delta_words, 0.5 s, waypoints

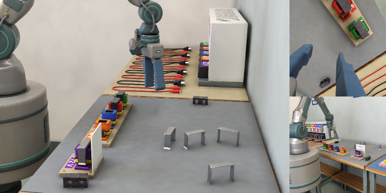R 20 382 1390, 0 100 0, -43 0 90, 68. Camera 481, 0 29 96, 100 0 0

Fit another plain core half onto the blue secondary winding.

R right 121 up 1 away 62 ccw 35
